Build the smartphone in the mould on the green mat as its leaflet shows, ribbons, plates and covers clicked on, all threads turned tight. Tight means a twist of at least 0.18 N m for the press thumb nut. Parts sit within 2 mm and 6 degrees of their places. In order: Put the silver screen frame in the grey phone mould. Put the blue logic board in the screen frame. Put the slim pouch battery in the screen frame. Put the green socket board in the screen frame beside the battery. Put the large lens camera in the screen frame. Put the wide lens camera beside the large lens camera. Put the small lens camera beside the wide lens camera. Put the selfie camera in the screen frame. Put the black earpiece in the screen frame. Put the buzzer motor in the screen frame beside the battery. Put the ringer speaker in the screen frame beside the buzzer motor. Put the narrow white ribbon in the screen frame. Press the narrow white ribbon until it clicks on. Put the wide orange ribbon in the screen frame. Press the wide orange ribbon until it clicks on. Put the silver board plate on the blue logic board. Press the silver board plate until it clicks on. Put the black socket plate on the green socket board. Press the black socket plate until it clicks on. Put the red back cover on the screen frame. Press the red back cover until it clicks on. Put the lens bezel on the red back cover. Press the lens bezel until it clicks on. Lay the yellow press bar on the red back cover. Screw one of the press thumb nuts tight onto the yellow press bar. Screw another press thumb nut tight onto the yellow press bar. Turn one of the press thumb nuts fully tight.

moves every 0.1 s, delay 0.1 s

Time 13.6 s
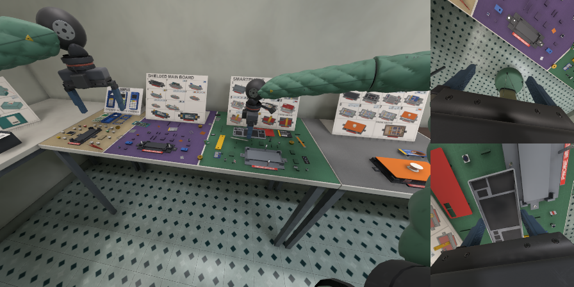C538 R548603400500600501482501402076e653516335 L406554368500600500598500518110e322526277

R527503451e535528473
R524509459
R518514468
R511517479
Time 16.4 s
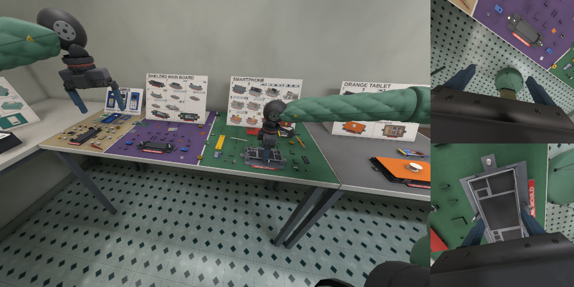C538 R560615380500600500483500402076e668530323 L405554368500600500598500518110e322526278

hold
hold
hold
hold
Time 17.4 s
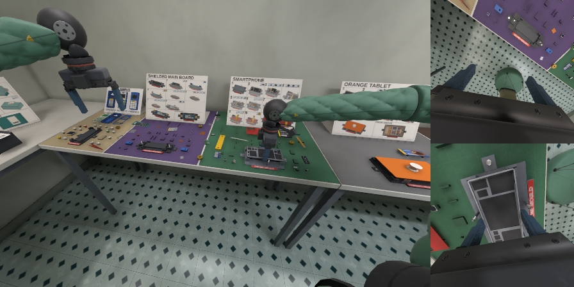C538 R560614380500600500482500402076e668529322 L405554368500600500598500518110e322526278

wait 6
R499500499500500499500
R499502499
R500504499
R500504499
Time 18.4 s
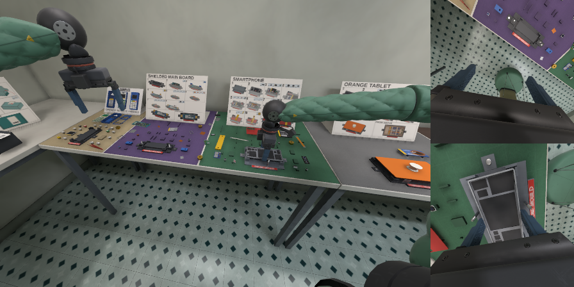C538 R559615380501600500482500402076e668530323 L405554368500600500598500518110e322526278

R500505499
R500504499
R500502499
hold
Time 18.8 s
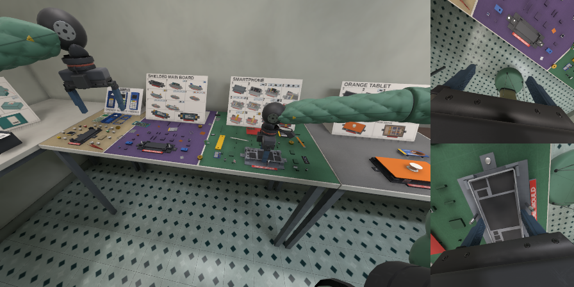C538 R559617380501600500483500402076e668530324 L405554368500600500598500518110e322526278

hold
hold
R500501499500500500510
R500501499500500500504
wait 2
R500498499
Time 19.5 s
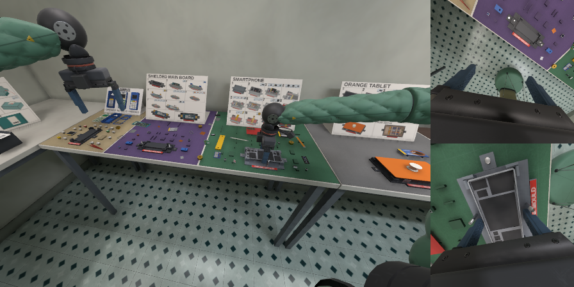C538 R559618380501600500483500402080e668530324 L405554368500600500598500518110e322526278

hold
hold
hold
hold
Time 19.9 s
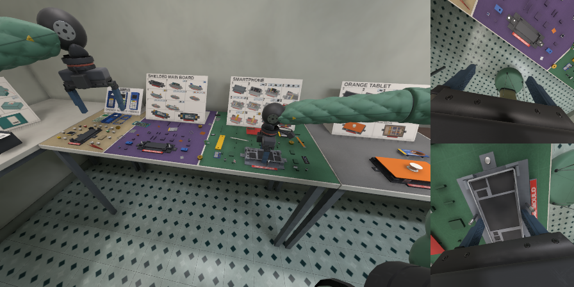C538 R559618380501600500483500402080e668530324 L405554368500600500598500518110e322526278

R500497499
R500495499
R500492499
R499488499
R495486499
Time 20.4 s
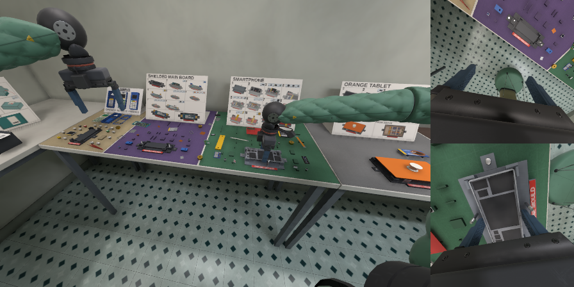C538 R559616380501600500483500402080e668530323 L405554368500600500598500518110e322526278

R488486500500500500472
R478487501
R467490502
R455494503500500501500e463486537
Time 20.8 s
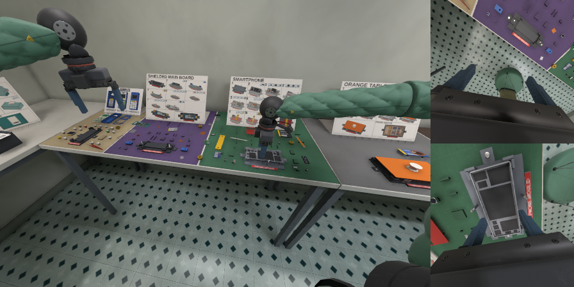C538 R553610380501600500483500402052e662526330 L405554368500600500598500518110e321526278

R447497503e456485541
R443498504e449486543
R441499503e447489542
R446501503e450494537
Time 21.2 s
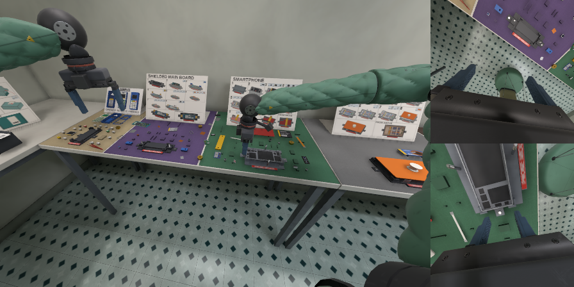C538 R530610382501600500482500402052e642519346 L405554368500600500598500518110e322526278

R454504502e455498531
R464506502e463502525
R475507501e474504518
R487507500
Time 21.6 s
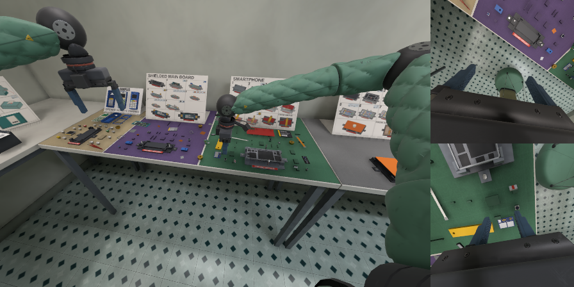C538 R512612383501600500482500402052e627518356 L406554368500600500598500518110e322526277

R496506500
hold
hold
hold
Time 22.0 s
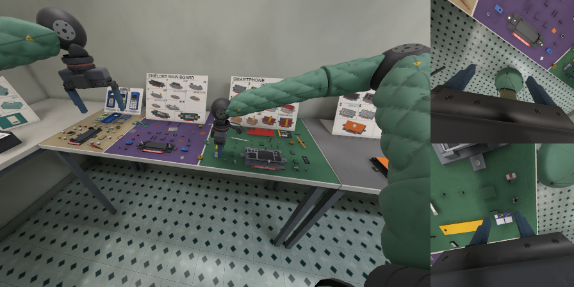C538 R509615383500600500482500402052e626519357 L406554368500600500598500518110e322526277

hold
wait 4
R502499499
hold
hold
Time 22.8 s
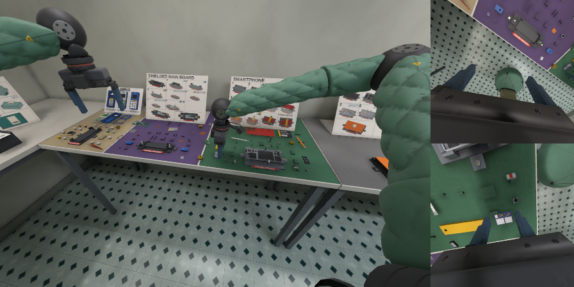C538 R509615383500600500482500402052e626519357 L406554368500600500598500518110e322526277

hold
R500500500
R498501500
R497502499
R497503499
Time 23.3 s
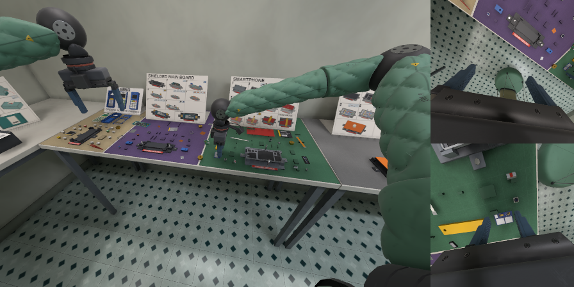C538 R508615384500600500482500402052e625519358 L406554368500600500598500518110e322526277

R497503500
R497502500
R496502500
R496502500
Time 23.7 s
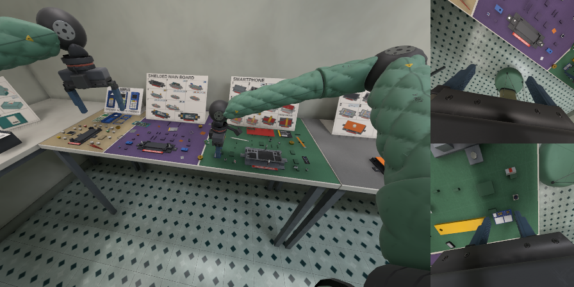C538 R506617384500600500482500402052e623520359 L406554368500600500598500518110e322526277

R498503500
R500504499
R501505499
R501504499
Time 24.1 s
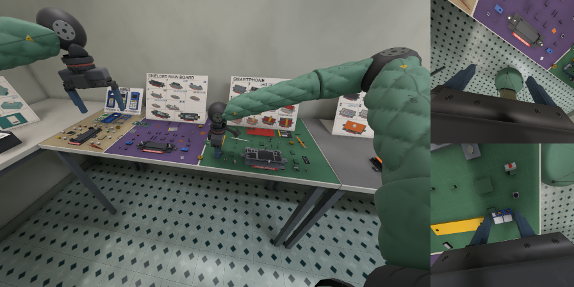C538 R506619384500600500482500402052e622521360 L406554368500600500598500518110e322526277

R501504499
R501505499
R501505499
R501499499
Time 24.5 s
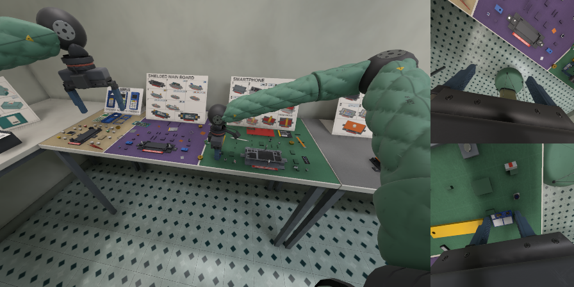C538 R506621384500600500482500402052e622522360 L406554368500600500598500518110e322526277

hold
hold
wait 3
R501498500
R501498500500500500497
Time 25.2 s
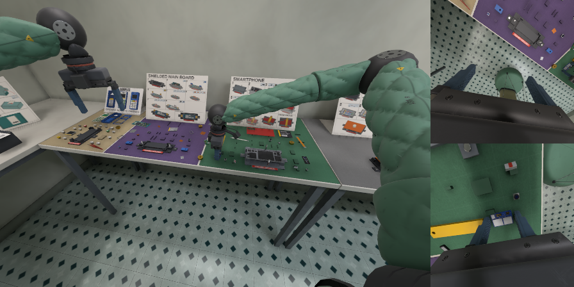C538 R506621384500600500482500402052e622522360 L406554368500600500598500518110e322526277

hold
hold
R501499499500500501497
hold
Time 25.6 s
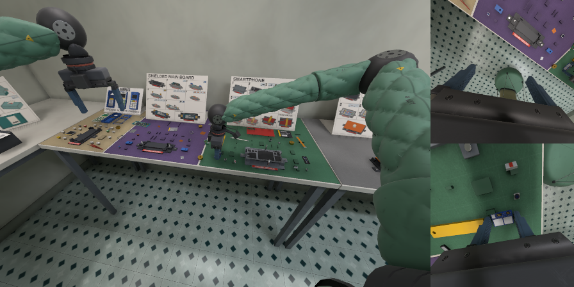C538 R506621384500600500482500402045e622522360 L406554368500600500598500518110e322526277

R501499499500500500497
hold
R501498499500500500497
hold
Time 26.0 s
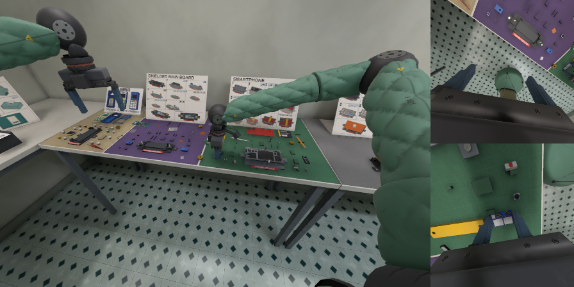C538 R506621384500600500482500402043e622522360 L406554368500600500598500518110e322526277

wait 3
R501496500
R502491499
R506486498
R512483498
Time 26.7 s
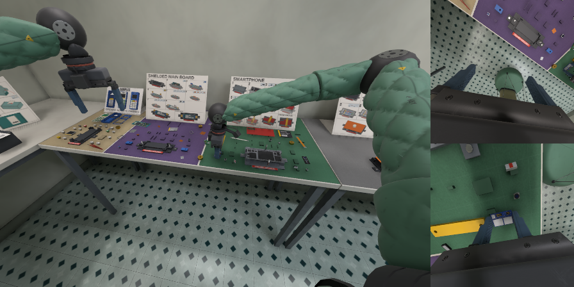C538 R506619384500600500482500402043e624521359 L406554368500600500598500518110e322526277

R523483496
R534484495e527499483
R546489494e538501476
R553495492e542508472
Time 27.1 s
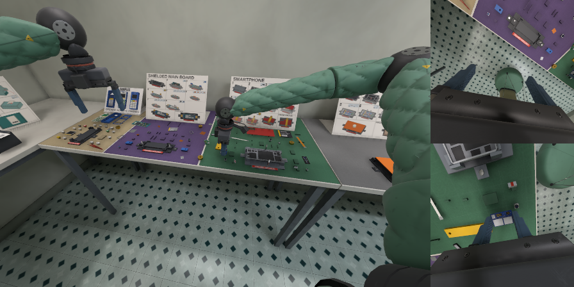C538 R517612383500600500482500402043e637520350 L406554368500600500598500518110e322526277

R556499492e546512468
R552501493e539513470
R543502494e530511475
R532503495
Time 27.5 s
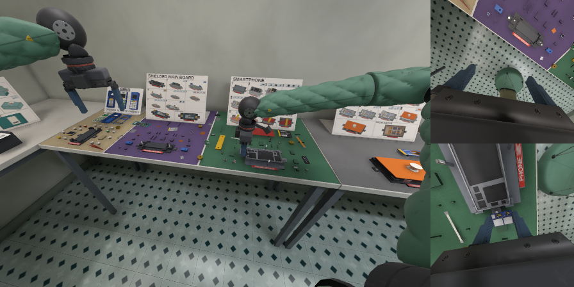C538 R539612380500600500482500402043e656524336 L405554368500600500598500518110e321526277

R520504497
R510503498
R503501498
R501499499
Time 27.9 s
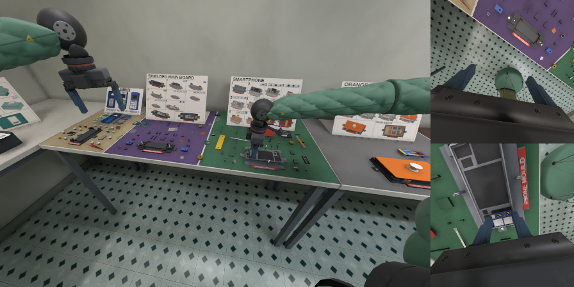C538 R547614379500600500482500402043e660527332 L405554368500600500598500518110e322526278

hold
hold
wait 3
R499499499
hold
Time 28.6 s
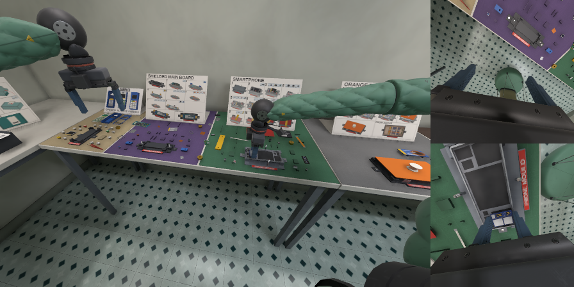C538 R547614379500600500482500402043e660527332 L405554368500600500598500518110e322526278

R499499499
hold
hold
R501500499
R501501498
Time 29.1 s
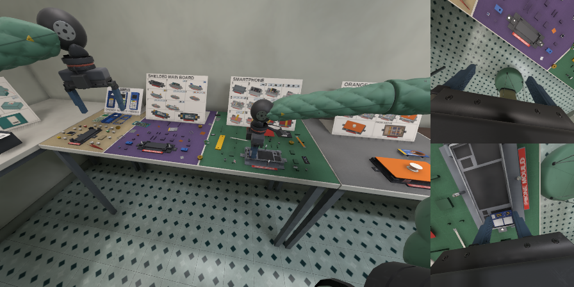C538 R547614379500600500482500402043e660527332 L405554368500600500598500518110e322526278

R501501498
R500500499
hold
hold
hold
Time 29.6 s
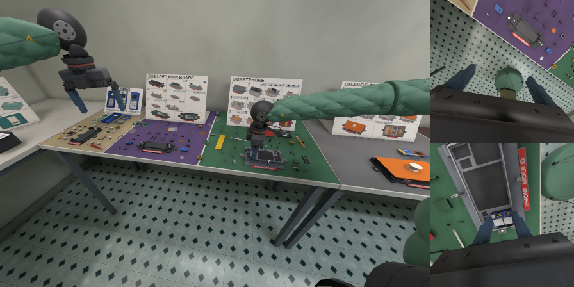C538 R547615379500600500482500402043e660527332 L405554368500600500598500518110e322526278

hold
hold
R500499499501500500514
hold
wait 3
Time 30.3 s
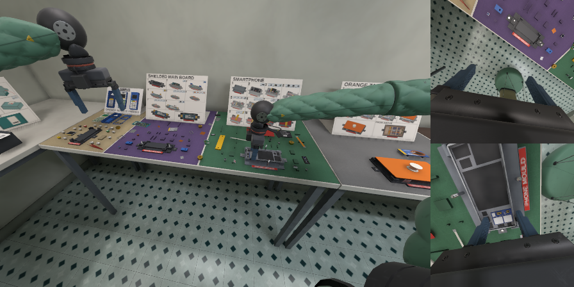C538 R547615379500600500482500402057e660527332 L405554368500600500598500518110e322526278

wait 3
R501495500500499500500
R503492502500498500500
R510490507500493500500
R518490514500487500523
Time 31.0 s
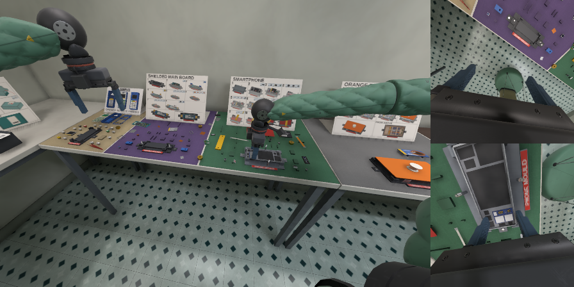C538 R549613380500600500487500401057e661527331 L405554368500600500598500518110e322526278

R528490523500479500500e508502491
R536491531500473500500
R543494537500468500500
R548497541500464500500e508508492
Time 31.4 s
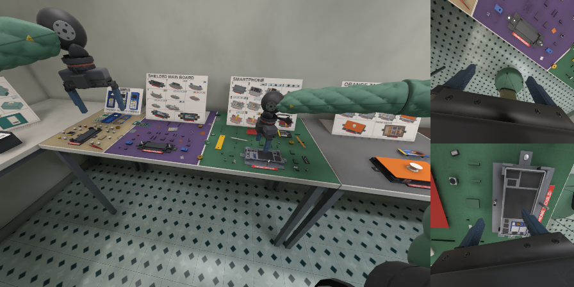C538 R563610393500600500525500403080e667530325 L405554368500600500598500518110e322526278

R551498544501461499500
R549498544501461499500
R549499544500461499500
R548499542500463500500e497503505
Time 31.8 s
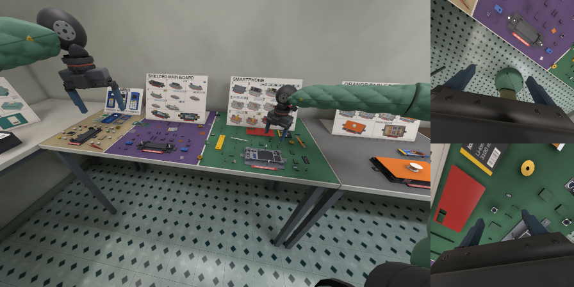C538 R585610413500600499574500433080e670534321 L405554368500600500598500518110e321526278

R544501539501465500500
R540502536501468499500
R531506528501475499500
R521507519501483500500
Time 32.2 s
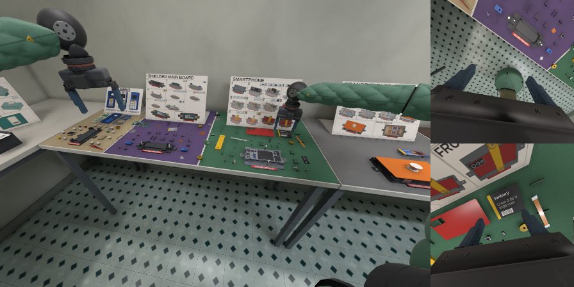C538 R602612428500600499596500473080e670535322 L405554368500600500598500518110e321526277

R512506510501490499500
R505505504501495499500
hold
hold
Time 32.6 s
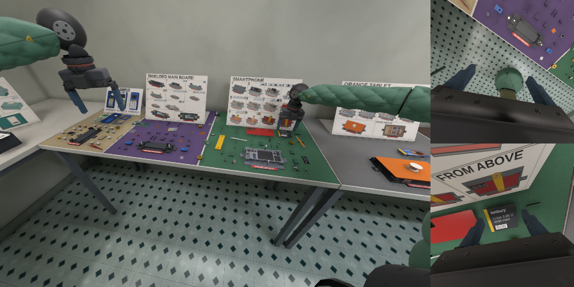C538 R606615431500600500598500483080e669537323 L405554368500600500598500518110e321526277

hold
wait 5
R499497499
hold
hold
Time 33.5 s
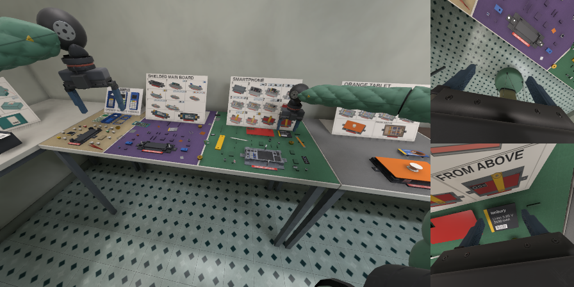C538 R606614431500600500598500482080e669537323 L405554368500600500598500518110e321526277

hold
R498501496
R497503493
R497504493
R497505494e496499505
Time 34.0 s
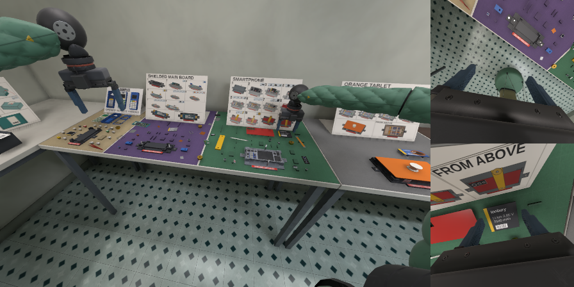C538 R605616430500600500598500482080e670537322 L405554368500600500598500518110e321526277

R497505496
R498503498
R499502498
R500501499
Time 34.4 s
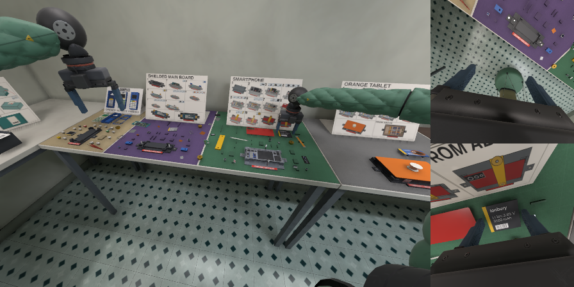C538 R604618429500600500598500482080e670537322 L405554368500600500598500518110e321526277

hold
R499498499500500500496
hold
hold
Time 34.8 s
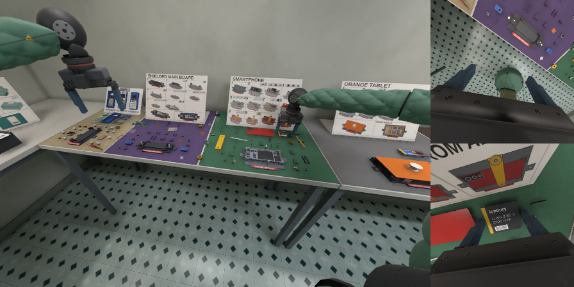C538 R604619429500600500598500482080e670537322 L405554368500600500598500518110e321526277

R499498499500500500496
hold
R500498499500500500496
hold
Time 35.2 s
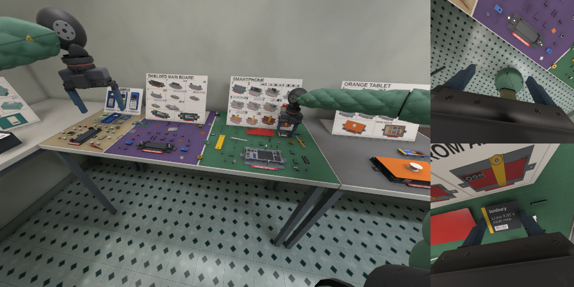C538 R604619429500600500598500482072e670537323 L405554368500600500598500518110e321526277

R499498498500500500496
hold
R499498499
hold
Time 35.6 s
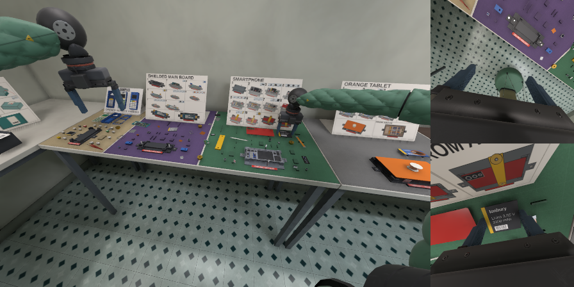C538 R604619429500600500598500482071e670537322 L405554368500600500598500518110e321526277

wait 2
R500494499
R500489499
R499482498
R497475496
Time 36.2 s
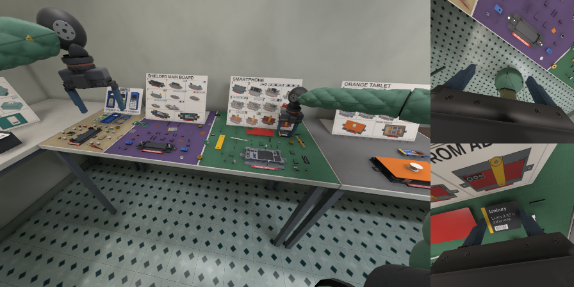C538 R604616429500600500598500482071e670536322 L405554368500600500598500518110e321526277

R492472490
R486473483
R478479474e500492498
R471485466e500493498
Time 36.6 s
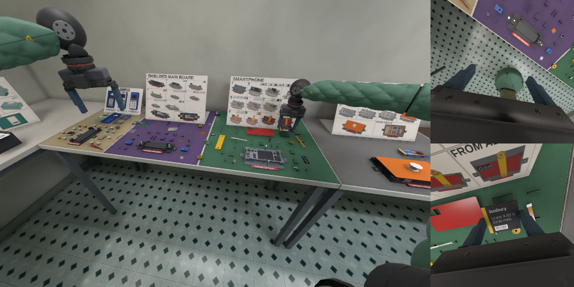C538 R600606424500600500598500482071e672534319 L405554368500600500598500518110e321526277

R465491459e501497498
R461497454e500500500
R459498452e499497501
R459499452e497498504
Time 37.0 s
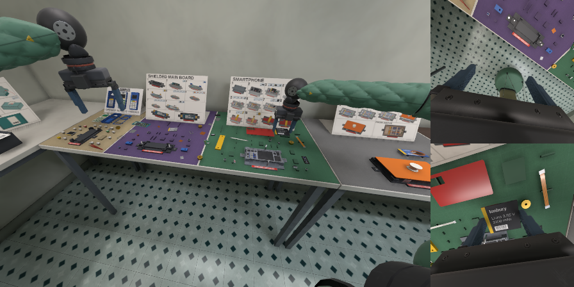C538 R585603406500600501598500482071e674533316 L405554368500600500598500518110e321526278

R460500452e496498506
R462503455e494497509
R468508461e492497511
R475513469
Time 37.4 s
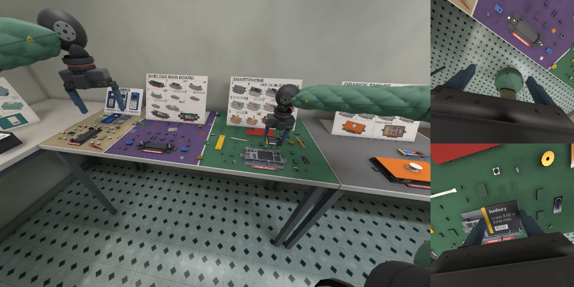C538 R569605387500600501598500482071e673532317 L405555368500600500598500518110e321526278

R483517479
R490518488
R496514495
R498508498
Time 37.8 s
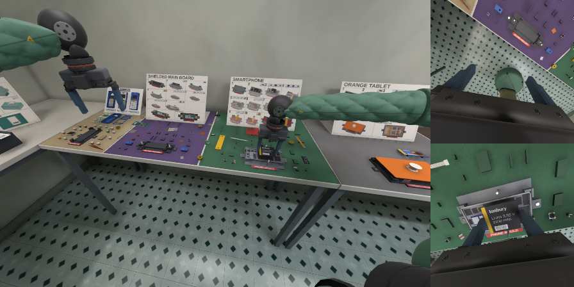C538 R562612379500600500598500482071e671534320 L405555368500600500598500518110e322526278

R499503499
R500500499
hold
hold
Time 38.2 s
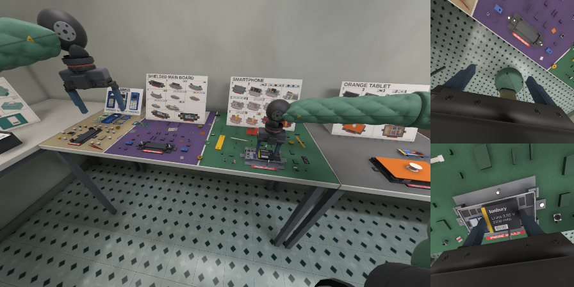C538 R562614379500600500598500482071e671535320 L405555368500600500598500518110e322526278

R500498499
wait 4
R500499499
hold
hold
hold
R500500499502499500500
R500502500503499500500
R500502500
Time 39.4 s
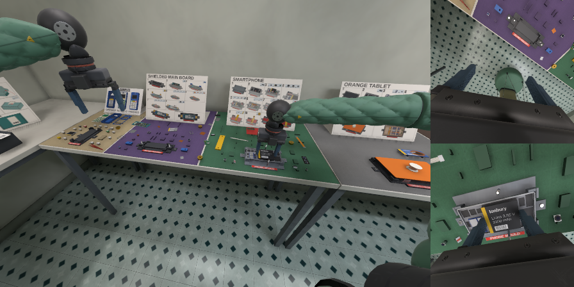C538 R562615379500600502599500483071e672535320 L405555368500600500598500518110e322526278

R500501499
hold
hold
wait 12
R499498500500501499500
